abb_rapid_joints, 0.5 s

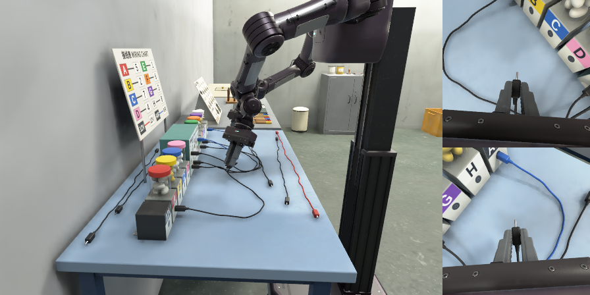R joints 0 46 -37 100 -9 -73 -75, 443 -336 75, 34 -42 -84, -78 -63 0, 13. L joints 72 17 -120 89 -77 -42 44, 440 180 89, 34 43 -84, 78 -62 0, 13. Torso joints 915. Base. Camera 407 1150 462, 6 -95 -31, -100 -6 0
T_ROB_R: MoveAbsJ [0.5,46.3,-36.9,100.3,-9.0,-72.7,-74.6], vmax, fine, tool0;
T_ROB_R: g_MoveTo 13.0;
T_ROB_L: MoveAbsJ [72.4,17.3,-120.3,88.9,-77.4,-42.5,44.3], vmax, fine, tool0;
T_ROB_L: g_MoveTo 12.9;
Set_torso [915.2];
Set_base [0.0,0.0,0.0];

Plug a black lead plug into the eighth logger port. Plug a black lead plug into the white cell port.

T_ROB_R: MoveAbsJ [2.2,54.0,-34.0,98.4,-18.8,-53.9,-84.2], vmax, fine, tool0;
T_ROB_R: g_MoveTo 0.0;
T_ROB_L: MoveAbsJ [76.4,8.3,-120.9,86.0,-69.2,-42.5,23.7], vmax, fine, tool0;
T_ROB_L: g_MoveTo 0.0;
Set_base [-0.1,0.0,0.0];
